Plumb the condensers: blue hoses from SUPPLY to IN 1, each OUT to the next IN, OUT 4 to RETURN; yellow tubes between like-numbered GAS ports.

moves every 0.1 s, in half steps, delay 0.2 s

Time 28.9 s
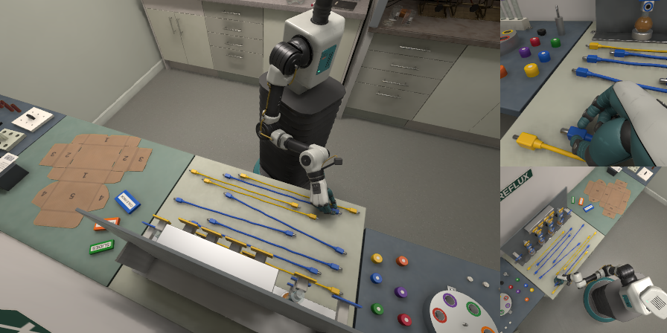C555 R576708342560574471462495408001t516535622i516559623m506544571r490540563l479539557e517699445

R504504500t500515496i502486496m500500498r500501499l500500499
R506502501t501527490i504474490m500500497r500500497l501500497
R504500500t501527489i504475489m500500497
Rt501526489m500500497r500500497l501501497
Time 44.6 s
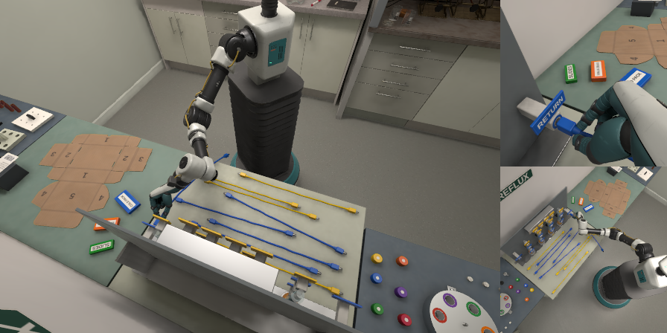C555 R414686330488575435402500519000t514538624i516557625m506544569r490540561l479540555e438669434

Rt502509498i502490497m500500497r500501498l500501498
Ri502491497m500500497
Rl500501499
R500498485t502508497m500501499r499501499
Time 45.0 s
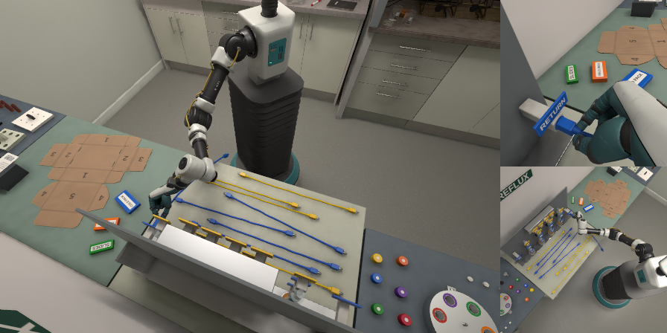C555 R413686329487575435402500519000t513538624i516557625m506544566r491540558l479540552e439669433

R502498496t502503498i501496498m500500502r499500501l500500501
R503496508500500500500t502494500i500504499m500497504r500499504l500499503
R505486513t501488501i499509500m500499505r500499508l501498507
R511472516t501488501i499510501m500500504
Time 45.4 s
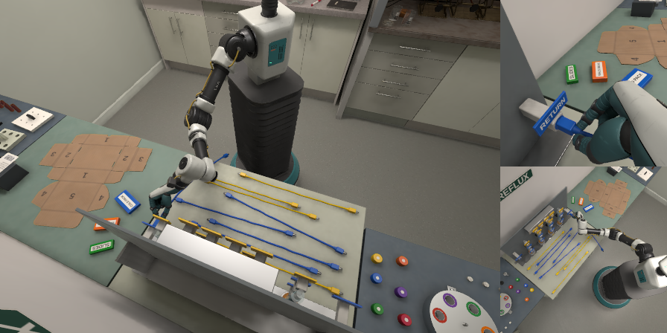C555 R414686330487575435402500519000t514538624i516558625m506545564r490541557l478541552e438669434

R525458518500494500500m500500503r500500504
R542454514501484503500t500497500m500500502r500500502l500500502
R574478502503468503500m500500502
R604510491505452504500m500500502
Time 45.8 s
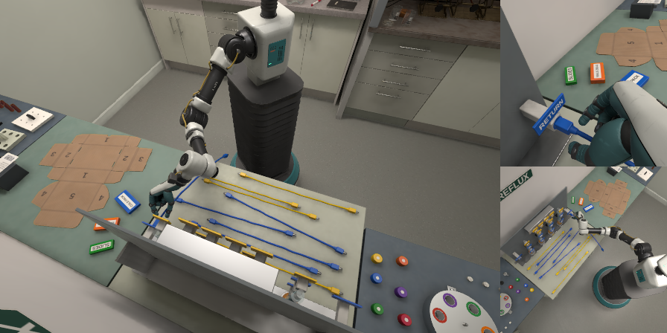C555 R416682332488575435402500518014t515526624i515567626m506543570r490540565l479539558e434668436

R621526488505444502500m500500502
R623526489505444502500m500500502
R623526489505444504500
R618524491503444503500m500501502
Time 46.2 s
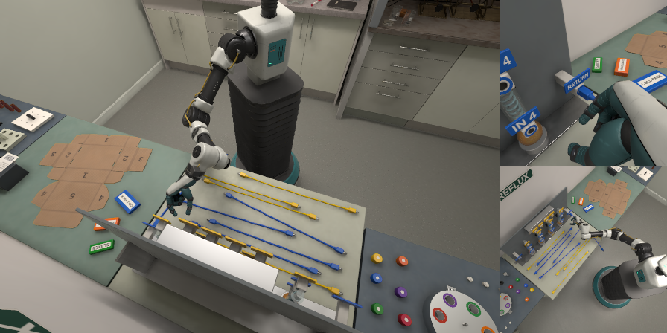C555 R436682331506577437401497487015t515525624i515568626m507543572r490540566l479539559e437672438

R604520491503452503500
R584514493501462503500
R554508496502474501500
R531504498500484500500
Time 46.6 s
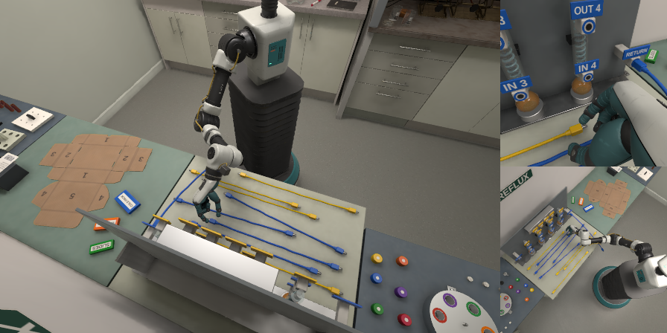C555 R462688329527580446414495450016t515525624i515568626m507543574r490540566l479539559e447680440

R513498501
hold
hold
hold
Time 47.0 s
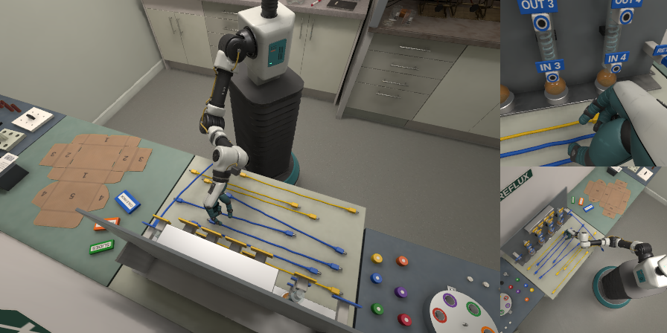C555 R470690328534580450421495439016t515525624i515568626m507544574r490540566l479539559e451682440

hold
B504503499
B510508496
B517513494
B525518492
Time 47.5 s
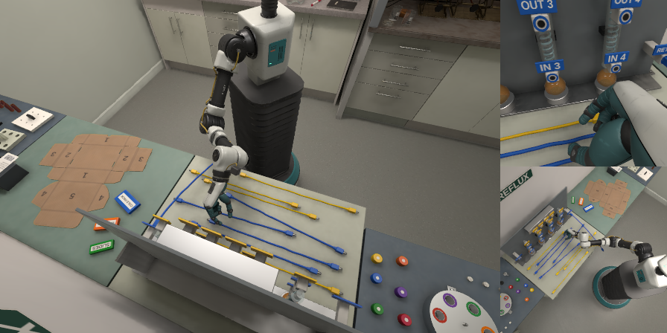C555 R470690328534580450421495439016t515525624i515568626m507544574r490540566l479539559e451682440

B532523489
B537528487
B541531486
B545534485
